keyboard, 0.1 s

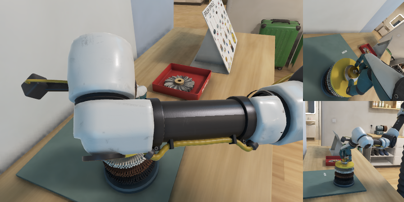R -80 302 299, 0 100 0, -2 0 100, 28, tips 16 17 107, 16 75 108, 6 44 64, -10 42 57, -22 41 52. Base. Camera 1250, -4 62 78, 100 6 0

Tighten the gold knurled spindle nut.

> r1 w1 q11 x1 middle 0 1 1 ring 0 -2 4 little 1 -2 3
